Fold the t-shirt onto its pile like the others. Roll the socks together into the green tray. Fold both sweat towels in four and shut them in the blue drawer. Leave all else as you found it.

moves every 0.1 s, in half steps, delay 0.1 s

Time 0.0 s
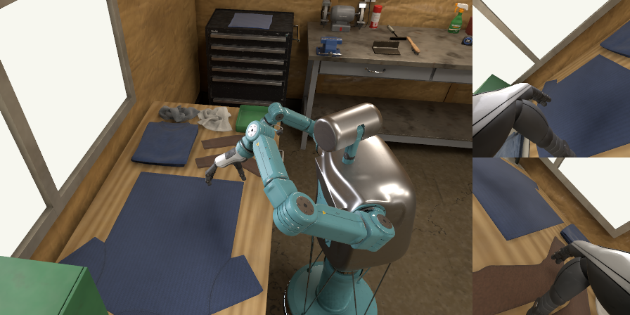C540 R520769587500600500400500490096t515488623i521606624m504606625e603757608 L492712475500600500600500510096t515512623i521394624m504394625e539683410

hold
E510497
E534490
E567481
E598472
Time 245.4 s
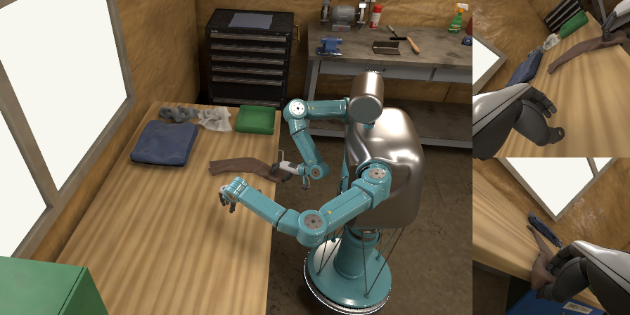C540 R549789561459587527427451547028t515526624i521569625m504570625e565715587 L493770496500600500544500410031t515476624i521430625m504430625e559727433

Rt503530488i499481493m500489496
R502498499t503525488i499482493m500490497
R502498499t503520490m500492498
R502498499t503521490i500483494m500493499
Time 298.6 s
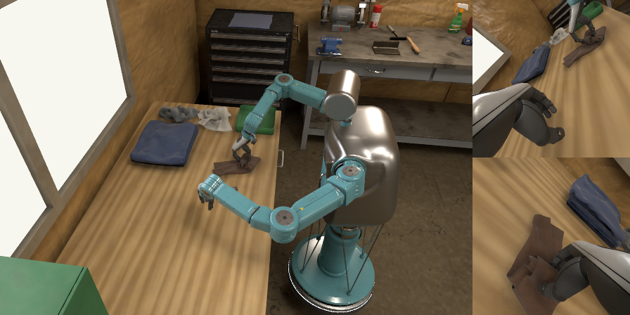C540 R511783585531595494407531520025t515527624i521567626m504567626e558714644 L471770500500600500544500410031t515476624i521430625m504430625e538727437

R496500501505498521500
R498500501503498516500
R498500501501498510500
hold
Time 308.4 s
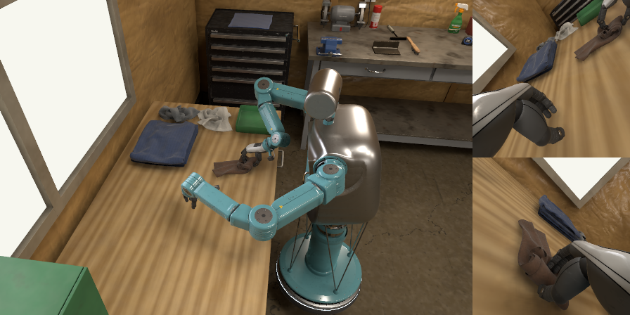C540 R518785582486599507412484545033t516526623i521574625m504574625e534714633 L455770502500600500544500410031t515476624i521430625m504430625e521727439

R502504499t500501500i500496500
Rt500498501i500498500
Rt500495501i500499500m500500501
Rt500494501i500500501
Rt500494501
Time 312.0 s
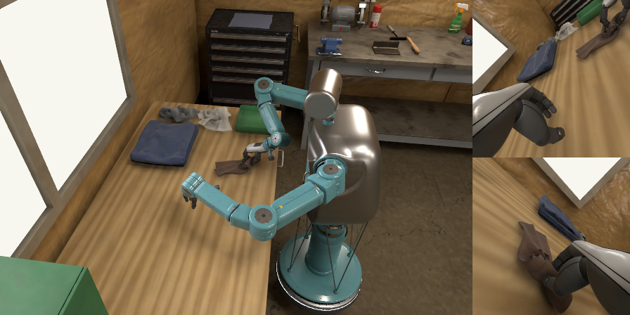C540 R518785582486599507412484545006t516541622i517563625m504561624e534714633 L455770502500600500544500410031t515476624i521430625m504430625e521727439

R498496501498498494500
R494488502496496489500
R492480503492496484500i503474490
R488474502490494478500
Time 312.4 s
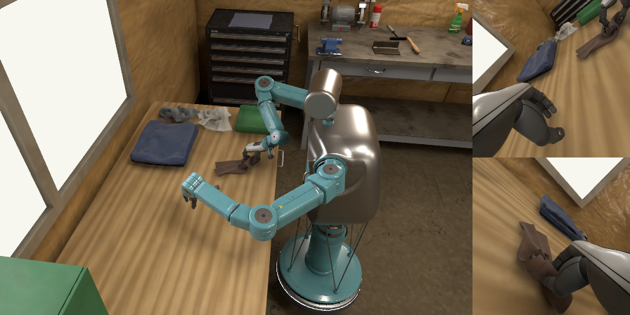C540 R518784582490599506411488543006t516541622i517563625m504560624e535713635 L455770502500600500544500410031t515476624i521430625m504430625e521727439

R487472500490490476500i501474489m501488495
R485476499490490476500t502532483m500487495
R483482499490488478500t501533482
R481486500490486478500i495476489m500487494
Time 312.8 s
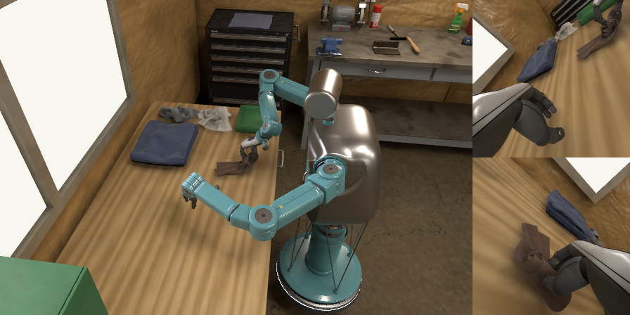C540 R516778582506600499408506538006t519539623i525561625m505560625e540708643 L455770502500600500544500410031t515476624i521430625m504430625e521727439

R478486499490486478500t501535481
R478488497492486477500i496475488e508486506
R475490496495486479500e503488501
R475490494493484479500
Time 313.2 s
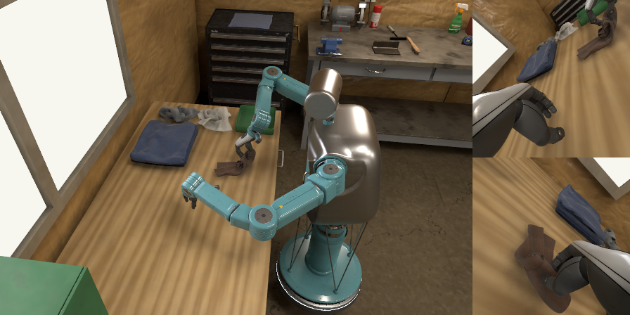C540 R512776581523597494407524528005t518539623i520561625m504558624e543706647 L455770502500600500544500410031t515476624i521430625m504430625e521727439

R475492494492484477500m501488495
R475494494494484477500
R475498494495484479500i496475489
R475500494497486478500
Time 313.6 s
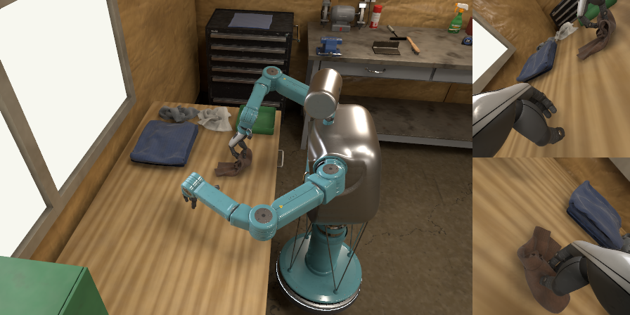C540 R507774580539592493410540517005t520539623i524560625m504558625e542706645 L455770502500600500544500410031t515476624i521430625m504430625e521727439

R475500494497486478500m501488494
R475504494496486476500t501536480
R473506496498488475500i498475488
R473508494500488477500
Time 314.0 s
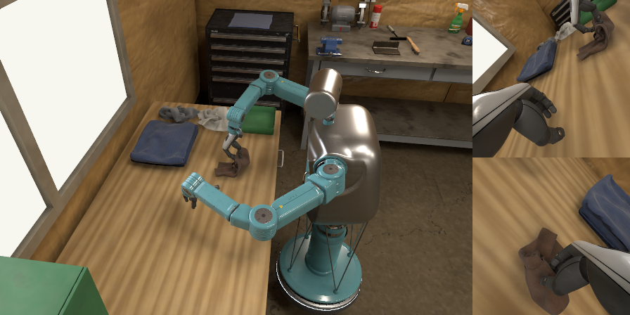C540 R503774579555584496417555506005t520538624i522559625m504557624e538709640 L455770502500600500544500410031t515476624i521430625m504430625e521727439

R474510492500486477500
R474514492500486477500
R472516493500486477500
R472518493500486477500
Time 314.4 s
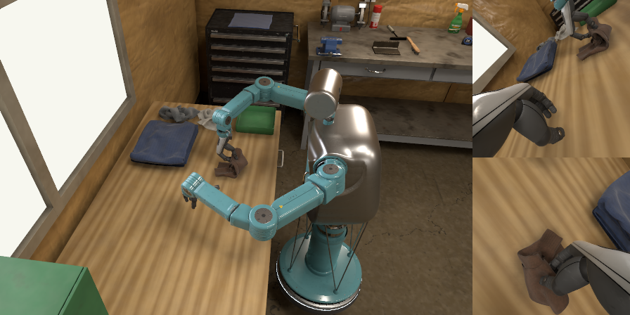C540 R498775578569573501427569499004t520538624i520559625m505556624e533713630 L455770502500600500544500410031t515476624i521430625m504430625e521727439

R471518491502486476500
R474520492504488480500
R478518493502490482500
R484514497502494487500
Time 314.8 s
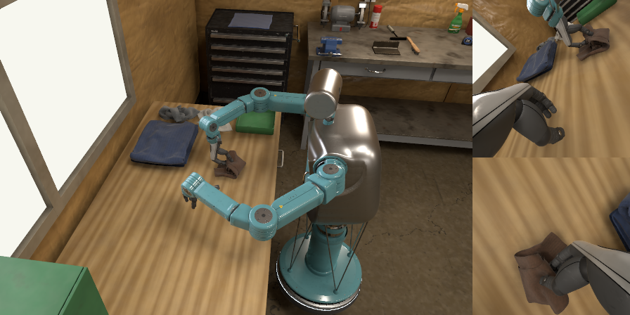C540 R492778576580560510441580493004t520538624i520559625m505556624e528719614 L455770502500600500544500410031t515476624i521430625m504430625e521727439

R490508497502496493500
R496504499501498497500
hold
hold
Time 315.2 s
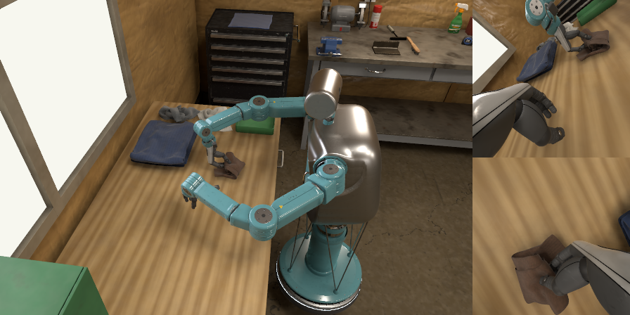C540 R490780576583554513446584492004t520538624i520559625m505556624e526723604 L455770502500600500544500410031t515476624i521430625m504430625e521727439

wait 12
Rt501535481i500476489
Rt499525489i500482493m500494497
Rt496506497i501495498m500502500
R497500499501498502500t495495500i501502500m500505501
R497500499499498503500t495494500i501503500m500506501
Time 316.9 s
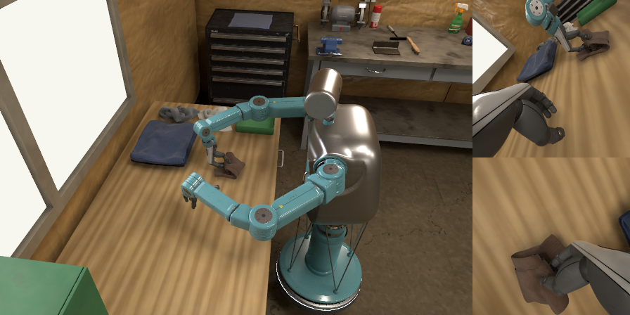C540 R490780576583554513446584492006t520537624i520559625m504557624e527723604 L455770502500600500544500410031t515476624i521430625m504430625e521727439

R497498499499500504500t496492500i501505500m500507501
R498498501499500504500t497493501
R497500499499500504500t499494500i500504500
R496500499498500507500t500498500m500502500
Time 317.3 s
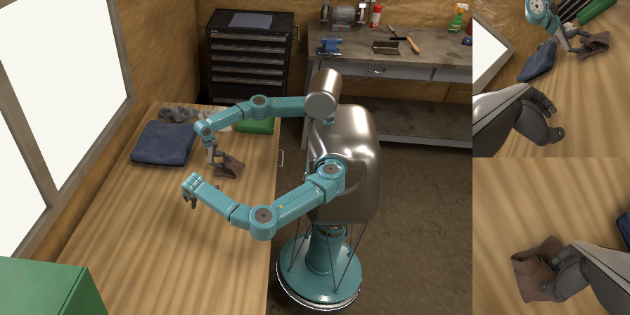C540 R490780576581557513444582491021t514529624i521564625m504565625e527722605 L455770502500600500544500410031t515476624i521430625m504430625e521727439

R494500500498500513500t501500500
R494498500498502520500t501500500
R493498498496502525500e507476551
R491500499495502529500i500501500m500501500
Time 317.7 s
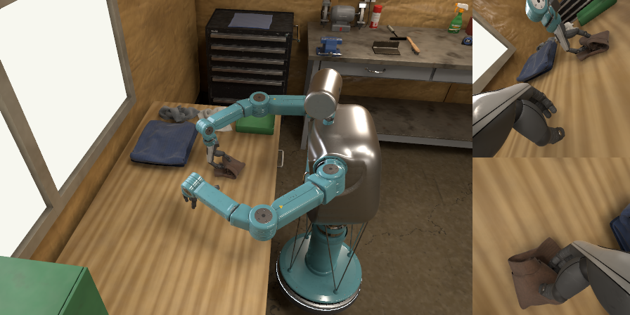C540 R488780575576564512437577491025t515527624i521567625m504567625e527720611 L455770502500600500544500410031t515476624i521430625m504430625e521727439

R491500499494502532500
R491500499495502534500t500498500i500502500m500502500
R491498499495502534500
R491500499496502531500t500497500i500503500m500503500
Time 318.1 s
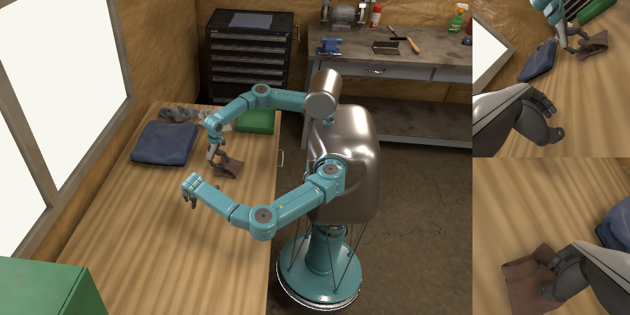C540 R486781575560580509421560489027t515526624i521568625m504568625e529716622 L455770502500600500544500410031t515476624i521430625m504430625e521727439

R491500499496502531500
R491500499496502531500t501496500i500504500m500504500
R494498500496502531500i500504500
R494500500495502529500t501497500m500503500e513488527
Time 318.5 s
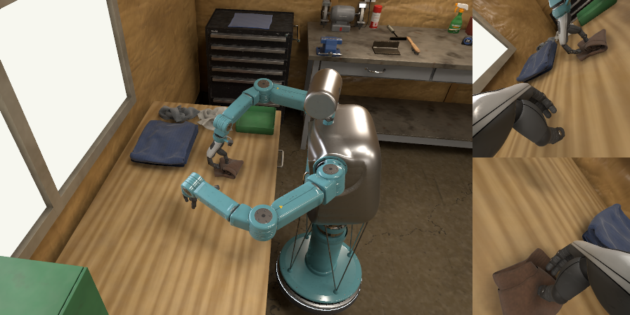C540 R483781575540592506409540488033t515523624i521571625m504571625e533713630 L455770502500600500544500410031t515476624i521430625m504430625e521727439

R491500499496502527500t500496500i500504500m500504500
R490500497498504524500
R491500499498504520500t500495500i500505500m500505500
R489500499497502516500i500503500m500503500
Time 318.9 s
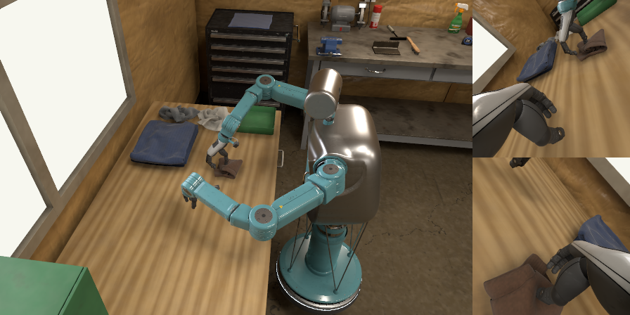C540 R481781574521598503403521489043t515518624i521576625m504576625e535712635 L455770502500600500544500410031t515476624i521430625m504430625e521727439

R487500498498502513500t500493500i500505500m500505500
R487498498498502513500t500496500i500503500m500503500
R489498498499502511500t501492500i500506500m500506500
R490498497499504511500t501495500i500503500m500503500
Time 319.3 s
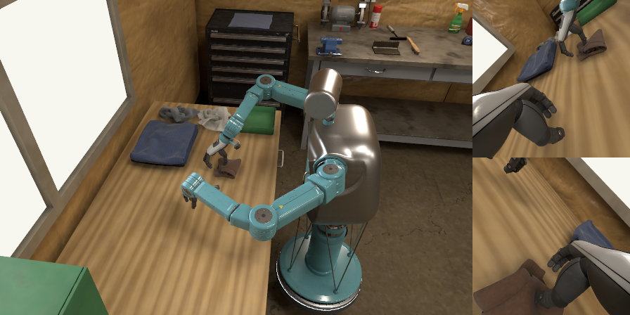C540 R478781574510599501401510491054t515512624i521581625m504581626e535712636 L455770502500600500544500410031t515476624i521430625m504430625e521727439

R493496498499504509500t501492500i500506500m500506500
R496492499500502506500t501495500i500503500m500503500
R501486502500502506500t501492500i500506500m500506500
R504480501500502506500t500498500m500504500
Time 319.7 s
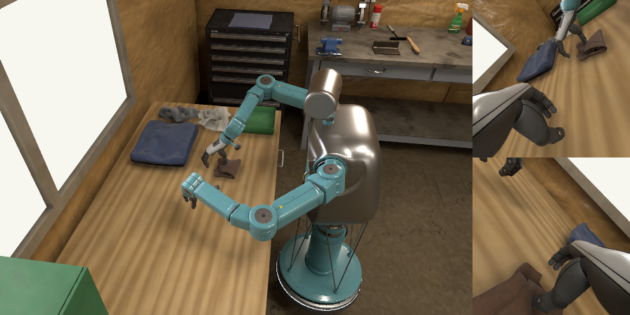C540 R476780573504600500400504493068t515504624i521586625m504586626e536713636 L455770502500600500544500410031t515476624i521430625m504430625e521727439

R509474501499502504500t500498500i500506500m500506500
R511470501e506478506
R513472502501502502500t500497500i500505500m500506500
R516476503m500503500
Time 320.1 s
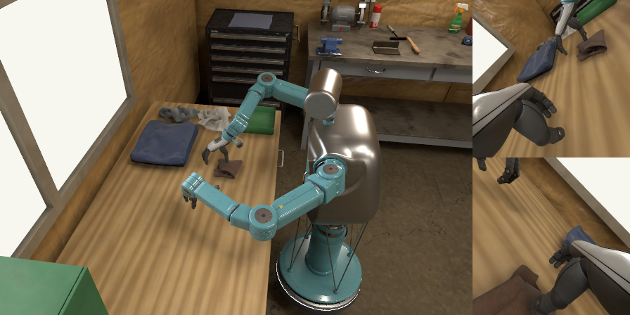C540 R477775574501600500400501494077t516501624i521593625m504592626e537710638 L455770502500600500544500410031t515476624i521430625m504430625e521727439

R523480505500504500500t500495500i500505500m500505500
R529482505499504498500t500497500i500503500m500503500
R531486504499504498500t500495500i500505500m500505500
R529488505t500497500i500503500
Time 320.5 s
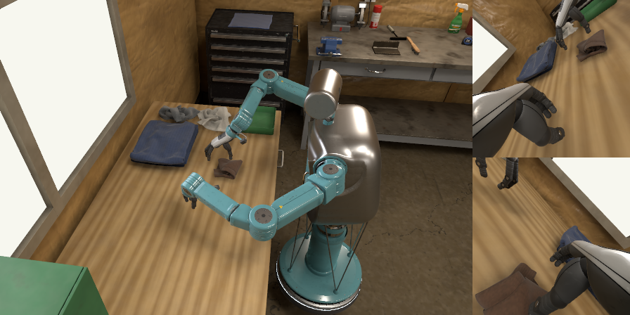C540 R482771574500600500400500496087t515496624i521598625m504598626e539707640 L455770502500600500544500410031t515476624i521430625m504430625e521727439

R522492503500502500500t500497500i500502500m500503500
R513496502
hold
hold
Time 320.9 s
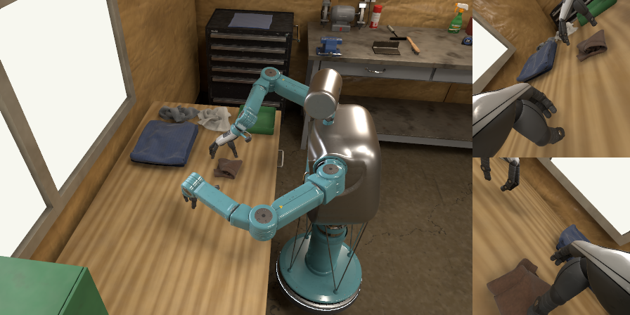C540 R487769575500600500400500498095t515492624i521601625m504601626e540706642 L455770502500600500544500410031t515476624i521430625m504430625e521727439

R500500500
Ri500501500m500501500
R505502496500504500500
R509508490500506500500t500499500m500502500
R517516482500512500500
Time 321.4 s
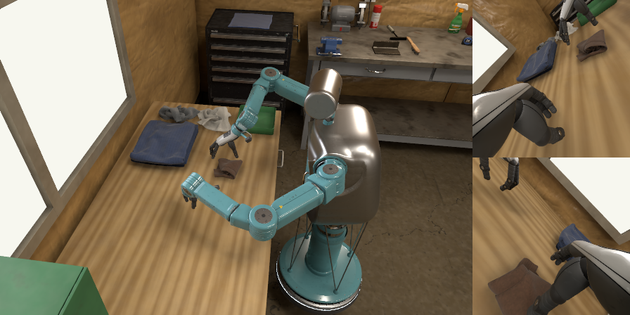C540 R488769575500600500400500500096t515492624i522603625m504602626e540706642 L455770502500600500544500410031t515476624i521430625m504430625e521727439

R525526475500518500500e480502467
R523534475500518500500e478510467
R516538484502512499500e483518476
R506540494502506499500e489524485
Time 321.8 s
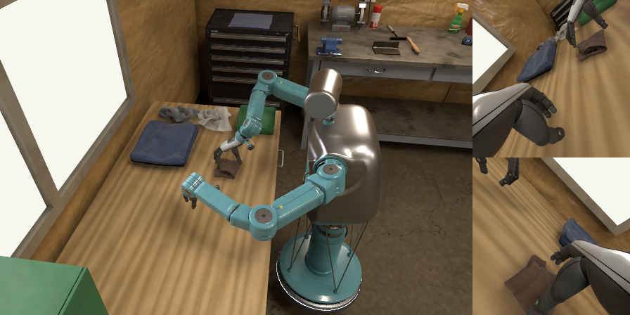C540 R492775570500600500401500511096t515491624i522602625m504603626e537707637 L455770502500600500544500410031t515476624i521430625m504430625e521727439

R501536497e493520492
R502536499e495520498
R500530500
R500520500
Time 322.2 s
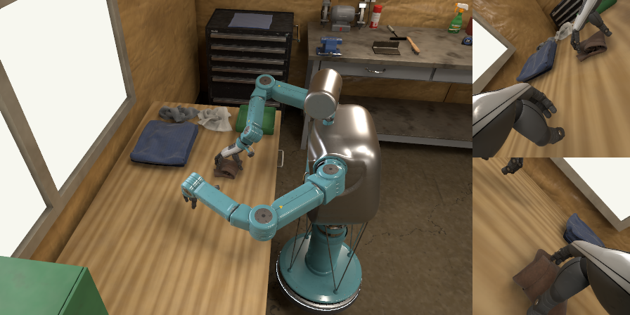C540 R492783570500600501401500512096t515491624i522602625m504603626e535712634 L455770502500600500544500410031t515476624i521430625m504430625e521727439

R500512500
R500508500
hold
hold
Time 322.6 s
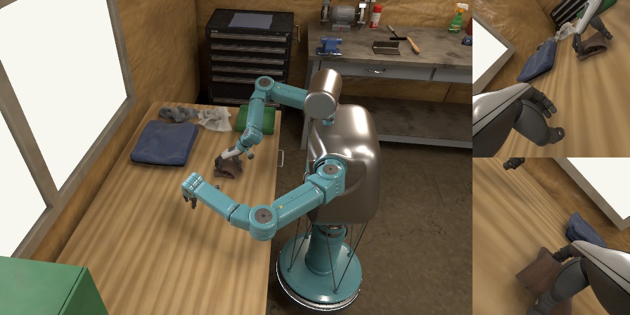C540 R492785569500600501401500512096t515491624i522602625m504603626e534714634 L455770502500600500544500410031t515476624i521430625m504430625e521727439

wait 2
R500502500
R500504500
R500506500
R500506500
R500506500
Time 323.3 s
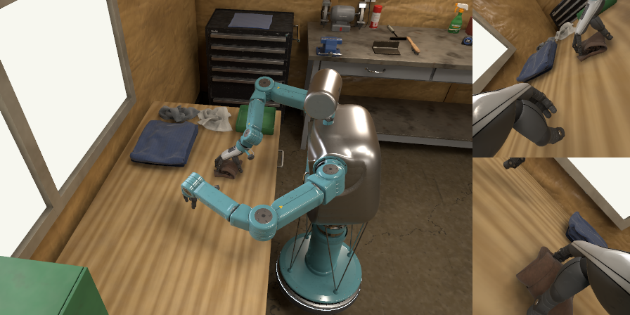C540 R492786569500600501401500512096t515491624i522602625m504603626e534714634 L455770502500600500544500410031t515476624i521430625m504430625e521727439

R500506500
R500506500i500501500
R501506502t500502500i500499500m500498499
Rt500505501i499496501m500499500
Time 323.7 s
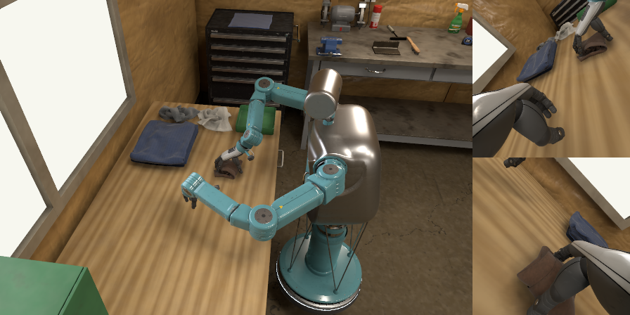C540 R492787569500600501401500512096t515491624i522603625m504603626e534715634 L455770502500600500544500410031t515476624i521430625m504430625e521727439

Rt500501500i500501500
R502506499i500502499m500499500
R502506499499500498500t500501500i500500499m500496500
Ri500498500
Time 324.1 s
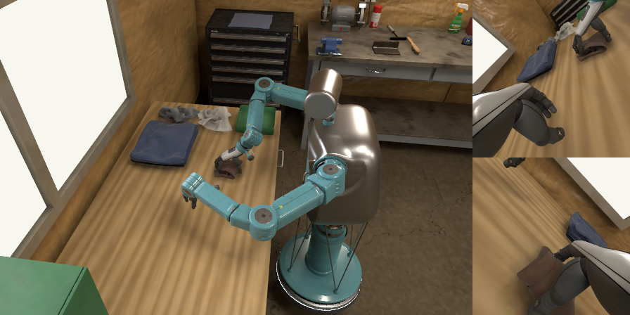C540 R492787569499600501401499512094t515493624i521601626m504602625e534715634 L455770502500600500544500410031t515476624i521430625m504430625e521727439

Rm500497500
R503506501i500500499
Rt500502500i500500499m500497500
hold
Rt500505501i500501500
Rt500519502i500492502m500493501
Rt501532500i499482503m500489500
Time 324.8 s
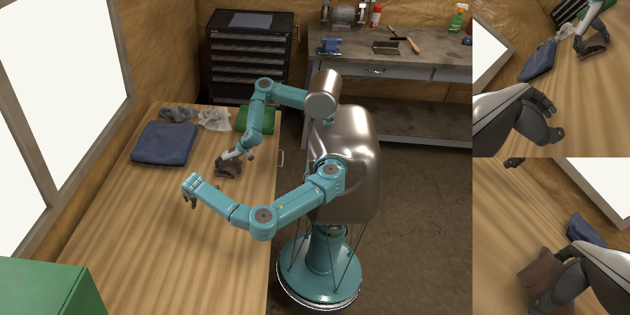C540 R492787570499600500401499512085t516499625i521599626m504597625e534715634 L455770502500600500544500410031t515476624i521430625m504430625e521727439

Rt501531498i499480503m500489500
Rt501525495i500479501m500489499
Rt501521492i500475495m500482498
R504508501t501511495i500483496m500486498
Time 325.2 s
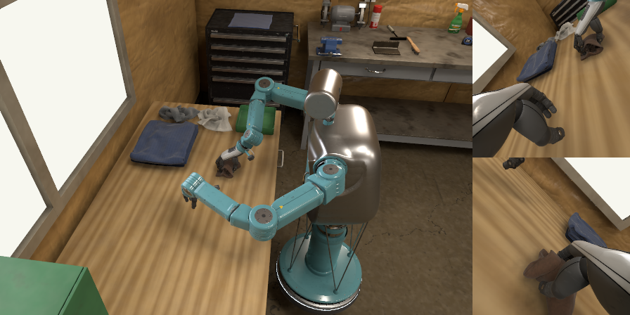C540 R492786570498600500401498512035t517533623i520583629m504584625e534715634 L455770502500600500544500410031t515476624i521430625m504430625e521727439

R504508501t500494501i500496497m500497500
Rt498472505i501515500m500513501
Rt498464504i501520500m500518501
R500504500t499471501i501520500
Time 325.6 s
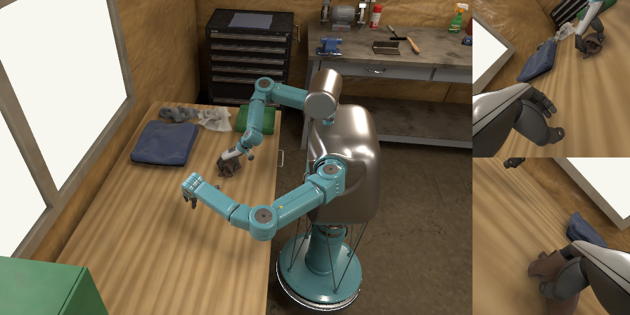C540 R492786570499600500401499512042t516523624i521578625m504582625e534715634 L455770502500600500544500410031t515476624i521430625m504430625e521727439

Ri501516499m500507500
Rt500495499i500510499
Rt500499500i500506499
Rt500502500i500501500
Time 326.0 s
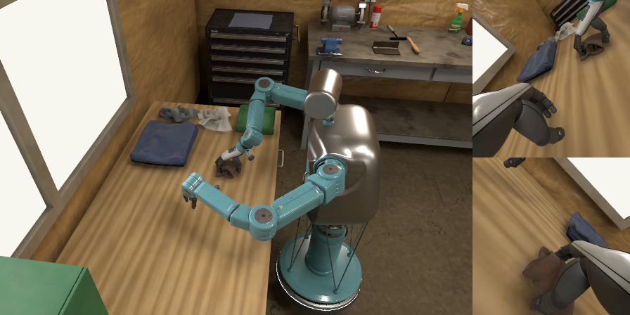C540 R492787570500600500401500512078t515502624i521596625m504592625e534715634 L455770502500600500544500410031t515476624i521430625m504430625e521727439

R500504500t500507500i500494501m500498500
Rt500504500m500496500
Ri500493500
Ri500494500
R503506501t500502500i500498500m500499500
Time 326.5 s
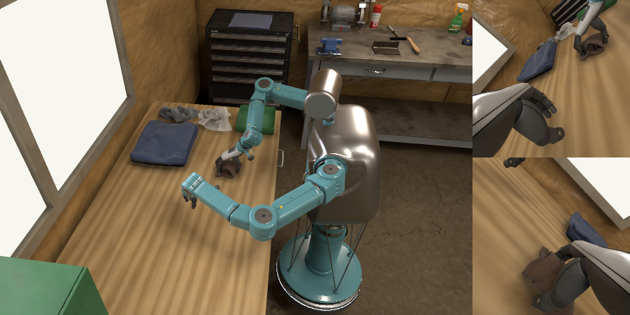C540 R492787570499600500401499512070t515506624i521593625m504589625e534715634 L455770502500600500544500410031t515476624i521430625m504430625e521727439

Rt500511500i500494501m500496500
Rt500502500m500497500
Rt500507500i500492500m500497500
Rt501512499i500487500m500495500
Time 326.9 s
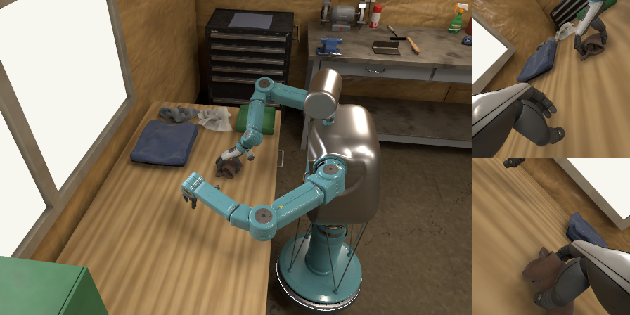C540 R492787570499600500401499512061t515512624i521590625m504587625e534715634 L455770502500600500544500410031t515476624i521430625m504430625e521727439

R502506499t501519498i500484500m500493500
Rt501520497i499483499m500491499
Rt500510498m500492499
R503506501t500502500i500493499m500493500
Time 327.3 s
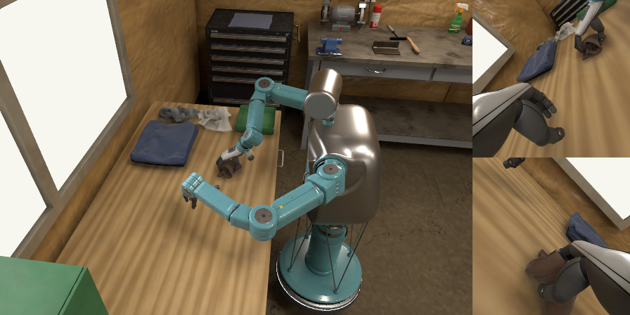C540 R492787569499600500401499512036t516528623i521577625m504579625e534715634 L455770502500600500544500410031t515476624i521430625m504430625e521727439

hold
Rt499494501i501500500m500499500
Rt499489502i500504501m500503501
Rt499486502i500506501m500505501
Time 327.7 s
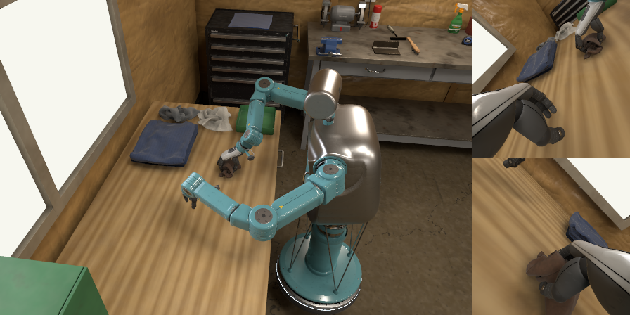C540 R492787570499600500401499512029t516529623i521572624m504574625e534715634 L455770502500600500544500410031t515476624i521430625m504430625e521727439

Ri500507501m500505501
Rt500494500i500507501m500505500
Ri501507501
hold
